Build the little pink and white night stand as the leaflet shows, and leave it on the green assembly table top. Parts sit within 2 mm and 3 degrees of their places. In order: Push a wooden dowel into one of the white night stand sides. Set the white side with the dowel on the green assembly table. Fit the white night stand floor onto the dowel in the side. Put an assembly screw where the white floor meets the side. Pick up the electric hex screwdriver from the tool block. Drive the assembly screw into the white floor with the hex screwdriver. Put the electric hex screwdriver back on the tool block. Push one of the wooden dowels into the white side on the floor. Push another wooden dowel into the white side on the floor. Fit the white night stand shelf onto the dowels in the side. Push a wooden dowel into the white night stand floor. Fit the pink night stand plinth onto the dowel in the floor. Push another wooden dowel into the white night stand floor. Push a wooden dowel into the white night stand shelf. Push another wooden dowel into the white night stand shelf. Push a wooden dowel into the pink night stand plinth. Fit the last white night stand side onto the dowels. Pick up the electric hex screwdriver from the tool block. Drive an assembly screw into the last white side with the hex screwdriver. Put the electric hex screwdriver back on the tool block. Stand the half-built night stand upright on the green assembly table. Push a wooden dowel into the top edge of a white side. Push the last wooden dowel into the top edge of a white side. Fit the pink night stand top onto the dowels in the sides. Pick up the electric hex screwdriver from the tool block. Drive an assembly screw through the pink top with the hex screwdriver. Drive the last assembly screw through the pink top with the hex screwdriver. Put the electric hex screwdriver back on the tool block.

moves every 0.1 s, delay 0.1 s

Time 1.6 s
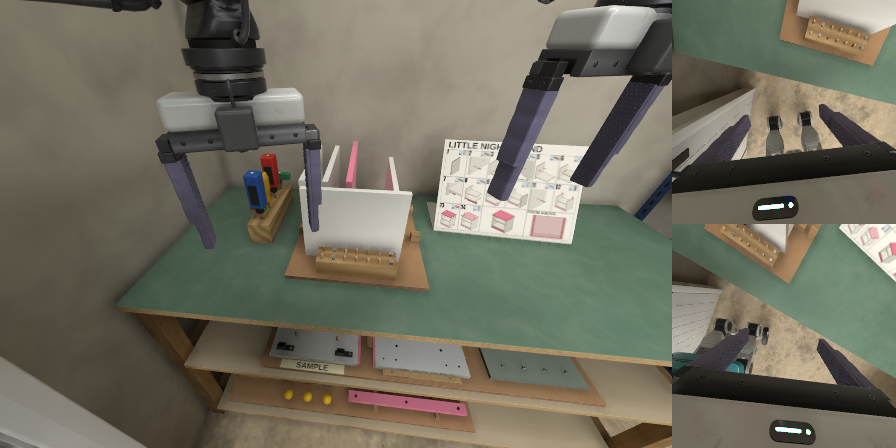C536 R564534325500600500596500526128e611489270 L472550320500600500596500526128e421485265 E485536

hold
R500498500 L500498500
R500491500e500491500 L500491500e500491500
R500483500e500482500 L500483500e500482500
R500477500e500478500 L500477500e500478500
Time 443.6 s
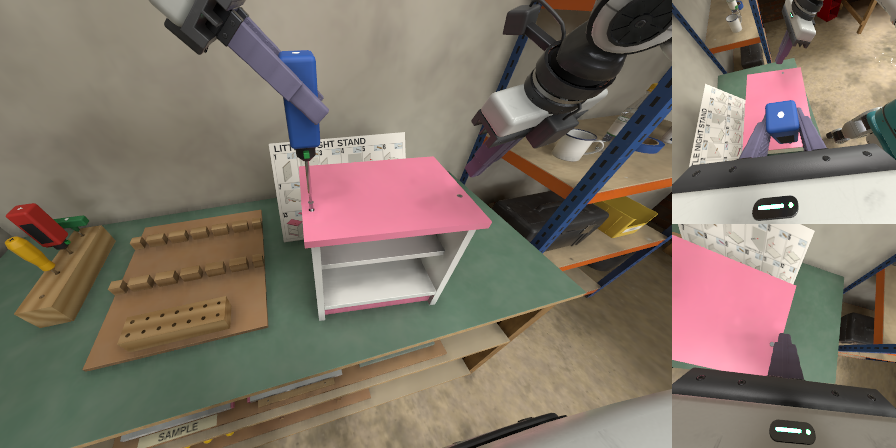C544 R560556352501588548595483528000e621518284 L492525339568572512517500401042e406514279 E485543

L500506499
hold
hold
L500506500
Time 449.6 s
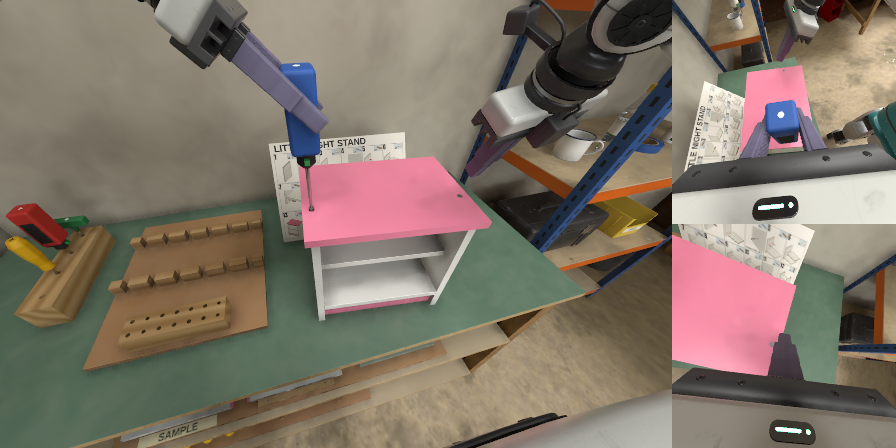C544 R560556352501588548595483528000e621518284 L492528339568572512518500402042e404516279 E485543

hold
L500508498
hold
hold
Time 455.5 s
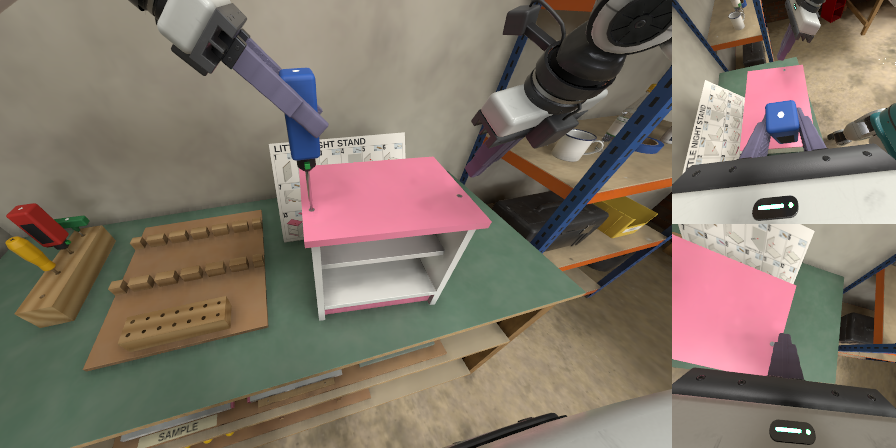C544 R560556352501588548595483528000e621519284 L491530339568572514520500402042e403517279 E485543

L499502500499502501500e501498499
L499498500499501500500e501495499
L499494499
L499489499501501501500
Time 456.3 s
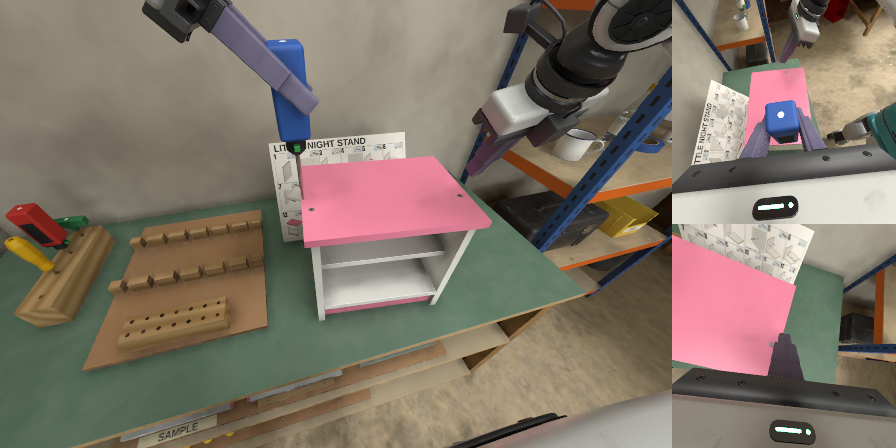C544 R559556352501588548595483528000e621518284 L485523339567572518526500403042e400513275 E485543

L447518499500485499500e457513472
L448518499500485500500e461512470
L449518499499486500500e466512469
L449518500499486500500
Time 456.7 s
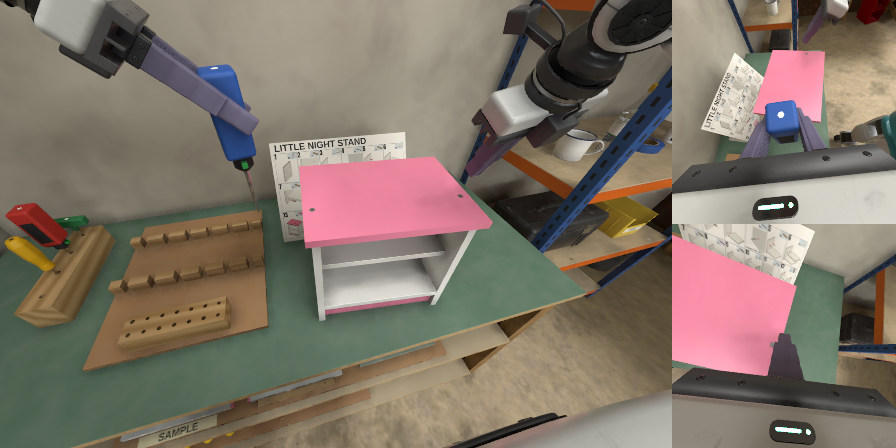C544 R560556352501588548595483528000e621518284 L459532339561571534550500413042e383519262 E485543

L448518499499485501500
L448518499500485501500
L448518499500485500500
L448517499499485500500e482509468
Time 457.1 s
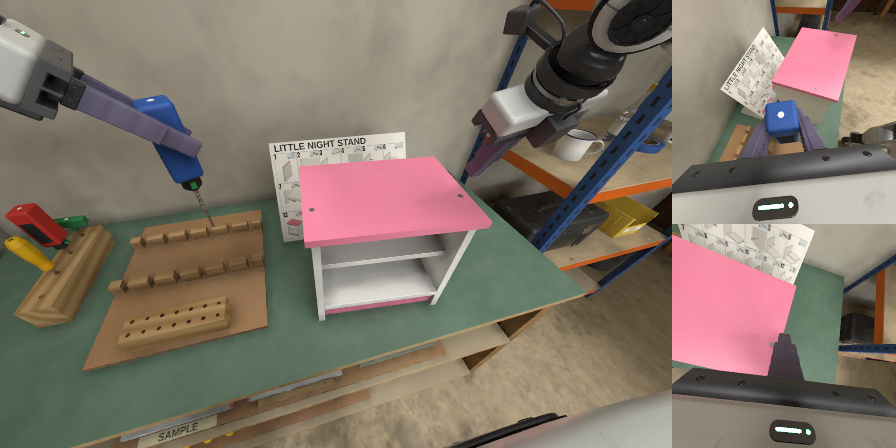C544 R560556352501588548595483528000e621518284 L439539339552572546566500425042e372525248 E485543

L448517499499486501500e485507469
L448518498500486501500e487506469
L448518498500485500500
L447518498500485500500
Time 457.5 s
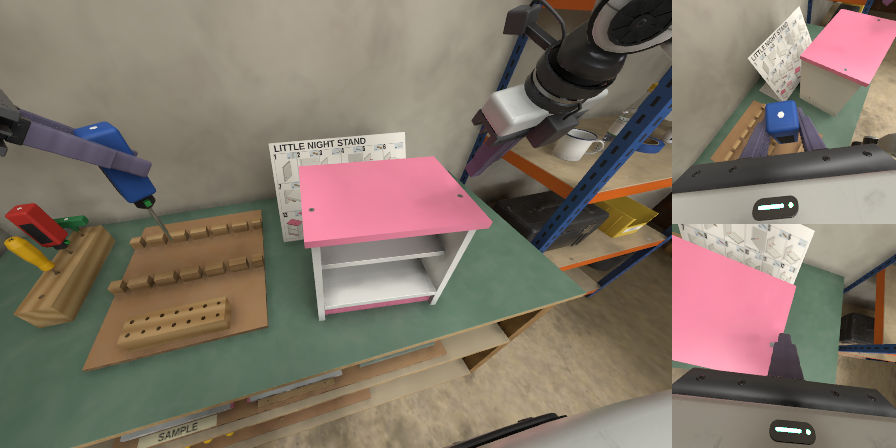C544 R560556352501588548595483528000e621518284 L413548338539572557583500444042e366528235 E485543

L447517499500485500500
L447517499499485501500
L448517498499485501500
L448518498500485500500
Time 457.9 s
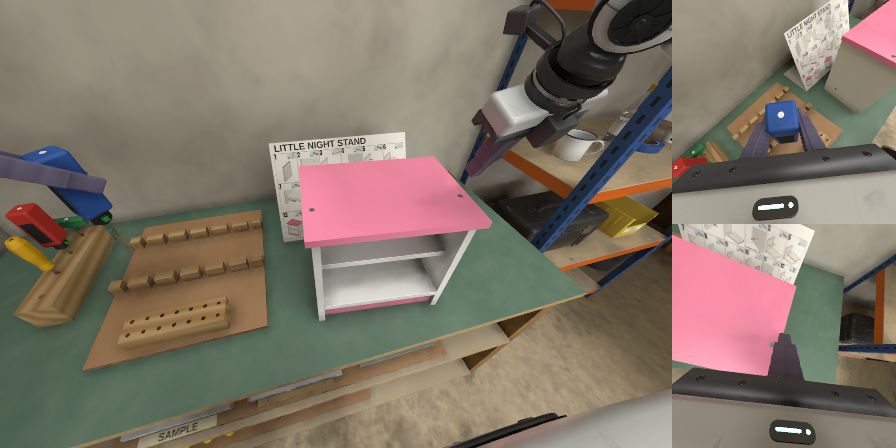C544 R560556352501588548595483528000e621518284 L392555338527573563592500461042e364531225 E485543

L447517498500485500500
L447517497500485500500
L447517497500485500500e500501487
L447517497500485501500e499500490
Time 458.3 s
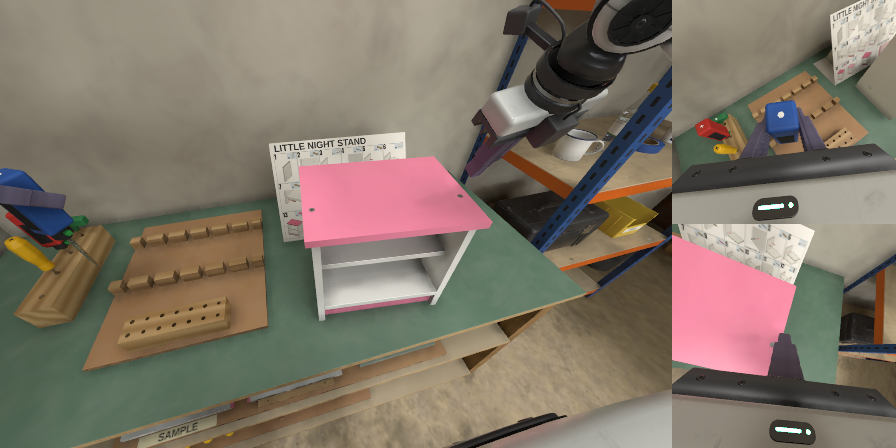C544 R560556352501588548595483528000e621518284 L369564337512572568599499483042e363533218 E485543

L447517497500485501500e500501493
L447518496500484500500
L447517496500484500500
L447517496499485501500
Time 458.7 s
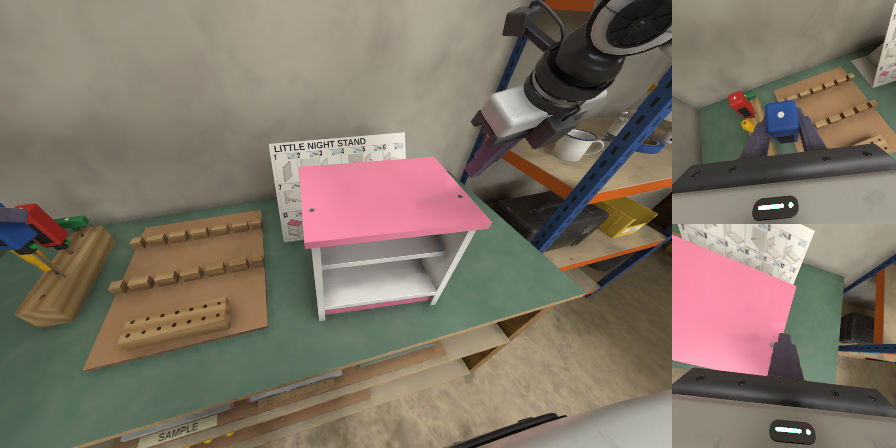C544 R560557352501588548595483528000e621519284 L345572335496572569600500507042e363534216 E485543

L448518497499485501500
L452519497500486500500
L467520497500491500500
L484518498500495500500
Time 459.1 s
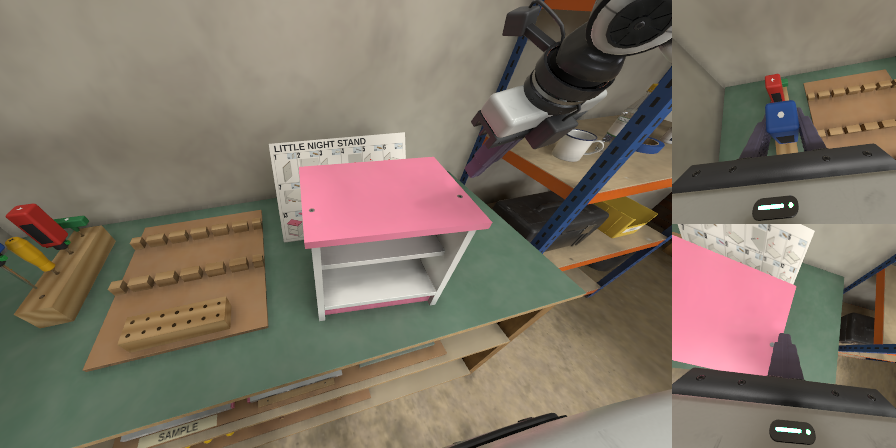C544 R560557352501588548595483528000e621519284 L325582334482573566597500526042e363537219 E485543

L496511500
L500504501
hold
hold
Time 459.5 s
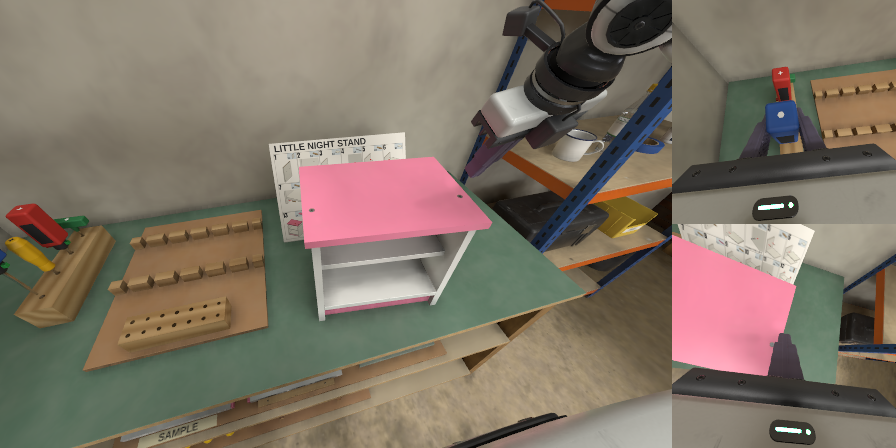C544 R560557352501588548595483528000e621519284 L324584334482573566596500527042e363537219 E485543

hold
L502502499
L503505499
L502508499
L501509499
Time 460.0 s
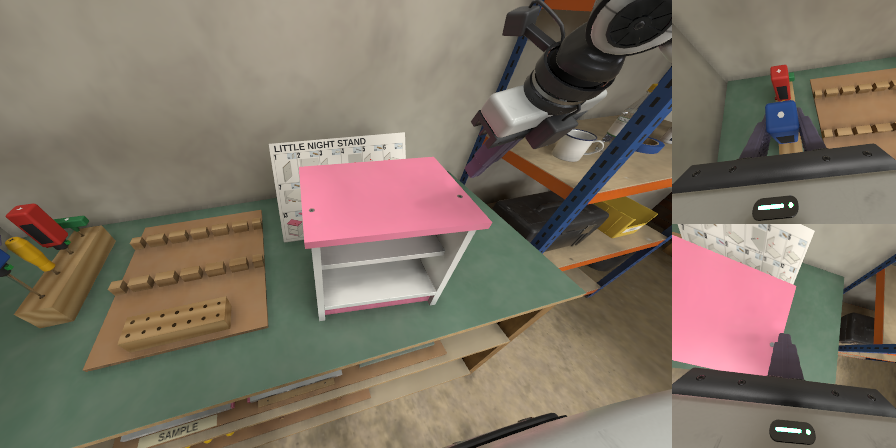C544 R560557352501588548595483528000e621519284 L325586334482573566596500527042e363538219 E485543

L500510499
L500508500
L500504500
L501501500
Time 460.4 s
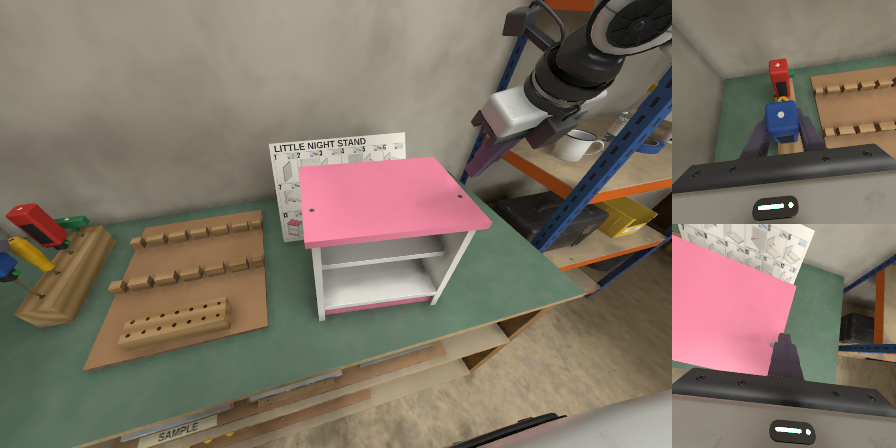C544 R560557352501588548595483528000e621519284 L325590334482573566596500527042e363539219 E485543

hold
hold
L500518500
L500535500e500505504
L500532499
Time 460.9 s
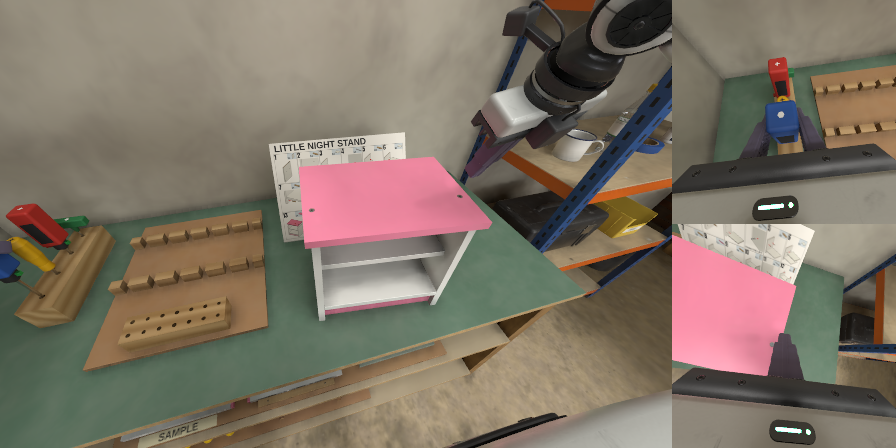C544 R560557352501588548595483528000e621518284 L325598334481573566596500527042e363540219 E485543

L500517499500500500533
L500507499
hold
hold
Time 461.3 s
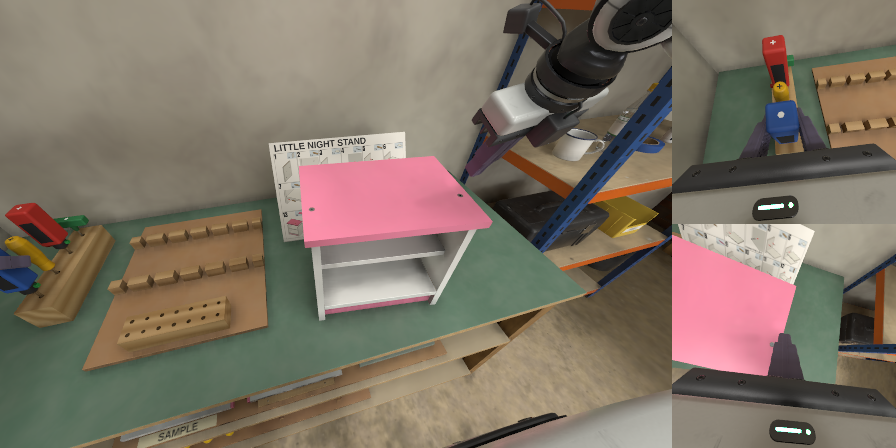C544 R560556352501588548595483528000e621518284 L324602334481573566596500527042e363541220 E485543

hold
hold
L501498497
L504486487
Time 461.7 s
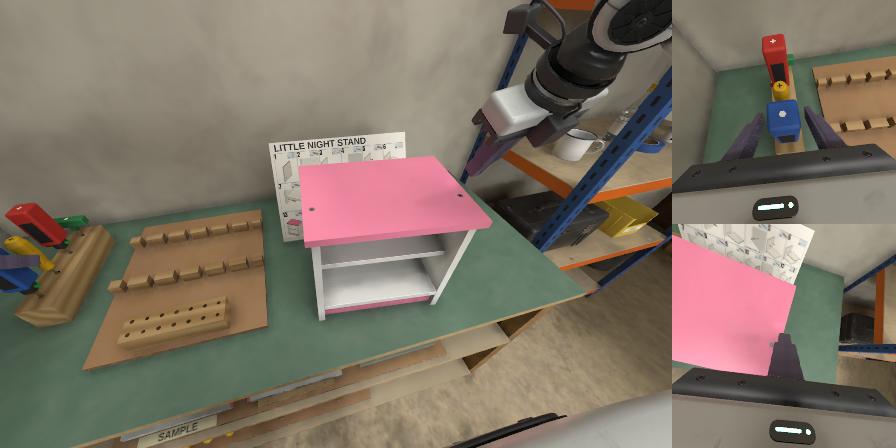C544 R560556352501588548595483528000e621518284 L325603334482573566596500527075e363540219 E485543

L506472476
L508464472
L509461474
L516463478498500500500
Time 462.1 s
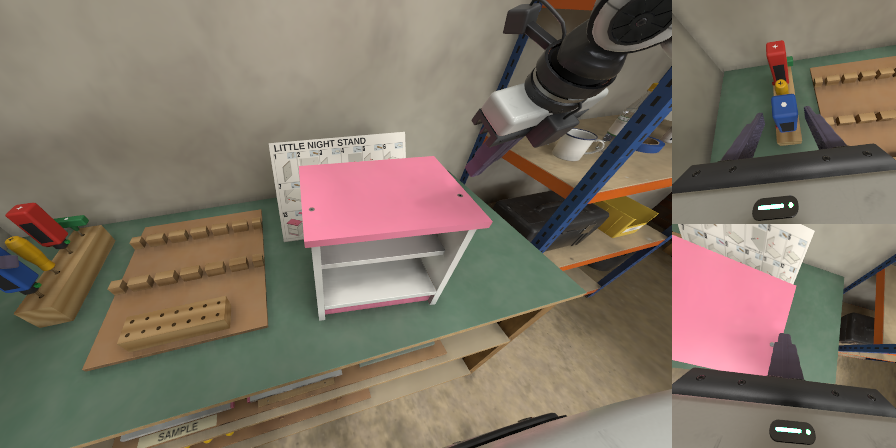C544 R560556352501588548595483528000e621518284 L328588322481573566596500527075e363536206 E485543

L524465482497499500500
L534471486495498500500
L542477488493498500500
L545479489493498500500
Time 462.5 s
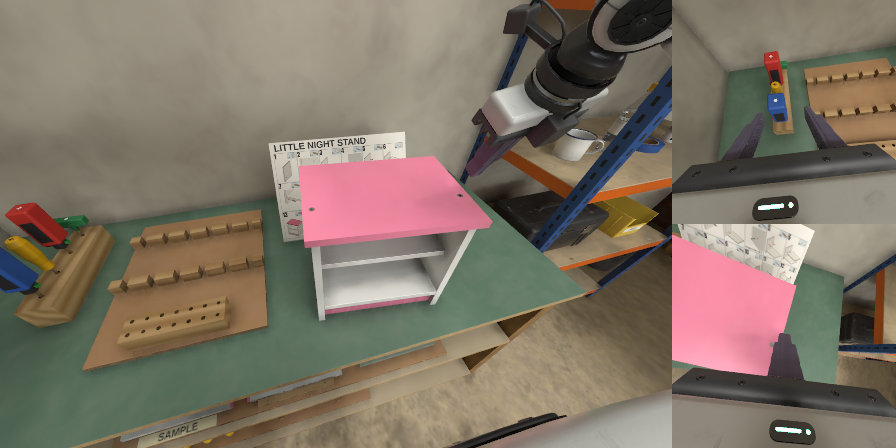C544 R560556352501588548595483528000e621518284 L340576316479576562596502529075e363534201 E485543

L545479489493498500500
L545480489493498500500
L546479489493499500500
L546479489492499500500
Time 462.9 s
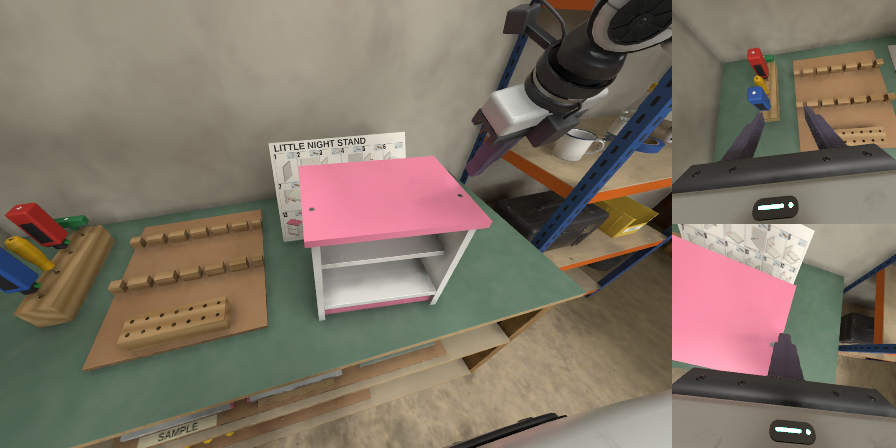C544 R560556352501588548595483528000e621518284 L359567311477581553595506532075e363533205 E485543

L546479489492498500500e499491527
L546479489493498500500
L543481490493498500500
L527489494
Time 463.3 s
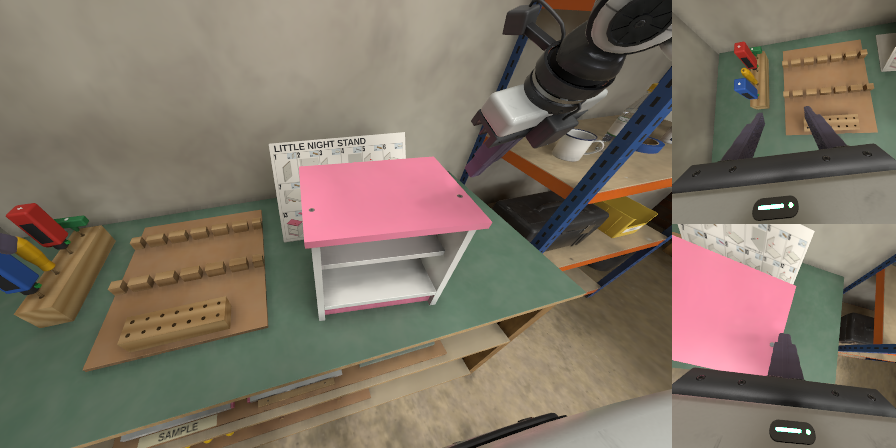C544 R560557352501588548595483528000e621518284 L378558306474586544593510534075e363529217 E485543

L510496498
hold
hold
hold
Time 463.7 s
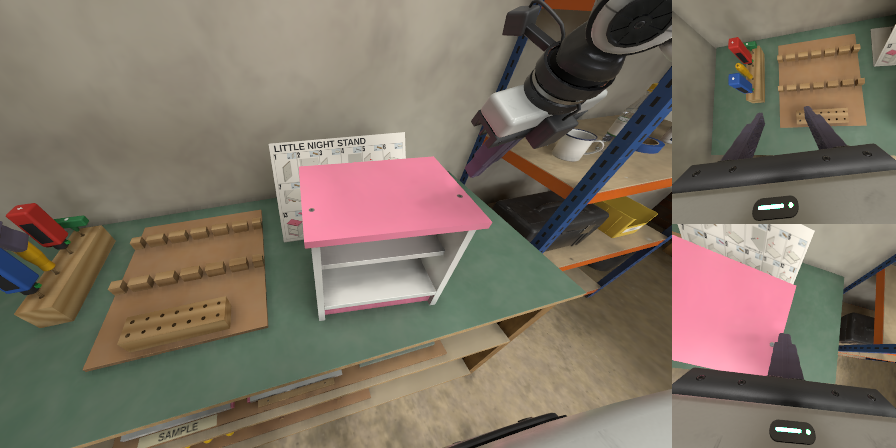C544 R560557352501588548595483528000e621519284 L383556305474587541593511534075e363528219 E485543

hold
L500501501
hold
L500501501
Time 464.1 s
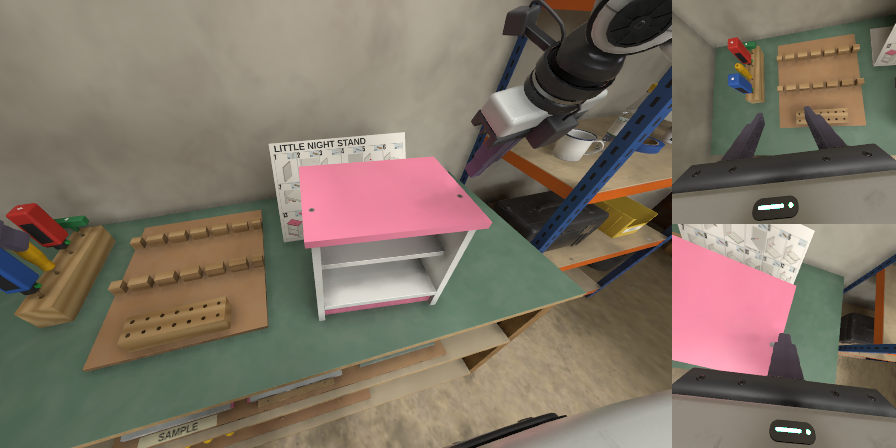C544 R560557352501588548595483528000e621519284 L383556305475587541593511534075e363528220 E485543

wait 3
R500500500500500500540
R500500500500500500540
R500500500500500500540
R500500500500500500540
R500500500500500500540
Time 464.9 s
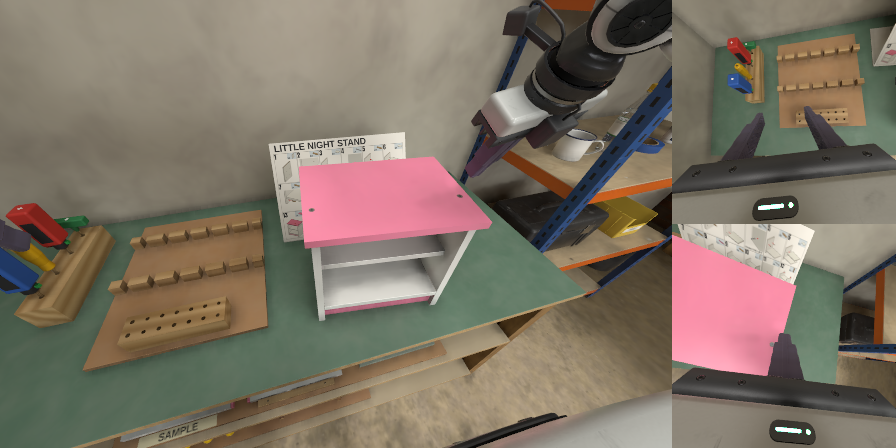C544 R560557352501588548595483528028e621519284 L383557305475587541593511534075e363528220 E485543

R500500500500500500540
R500500500500500500529
hold
hold
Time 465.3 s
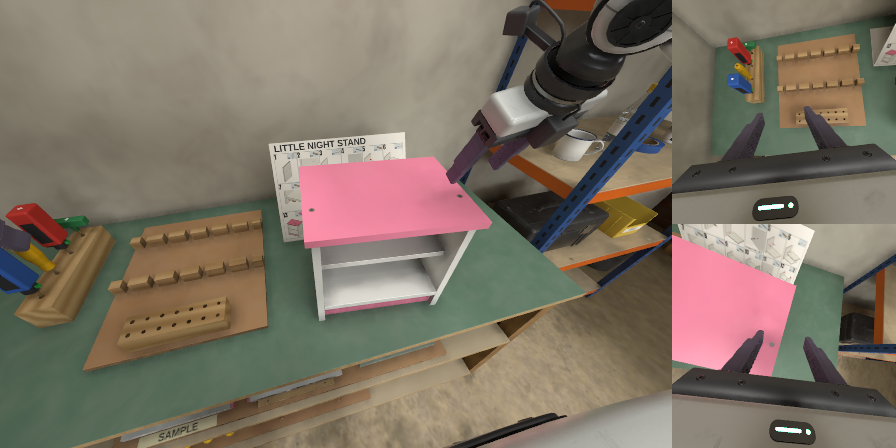C544 R560557352501588548595483528075e621519284 L383557305475587541593511534075e363528220 E485543

hold
hold
hold
hold
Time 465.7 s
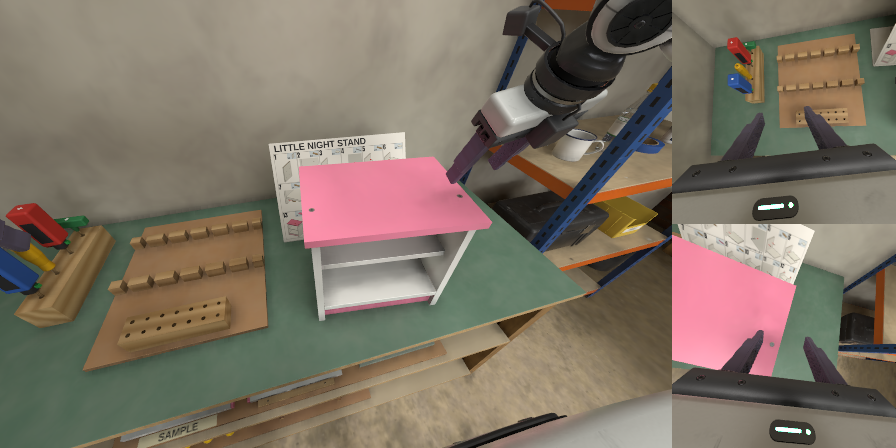C544 R560557352501588548595483528075e621519284 L383557305475587541593511534075e363528220 E485543

hold
hold
hold
hold
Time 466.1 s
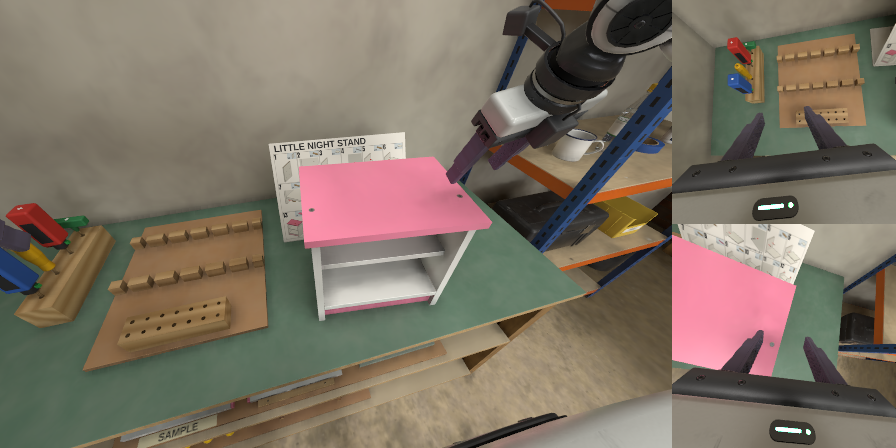C544 R560557352501588548595483528075e621519284 L383557305475587541593511534075e363528220 E485543

done
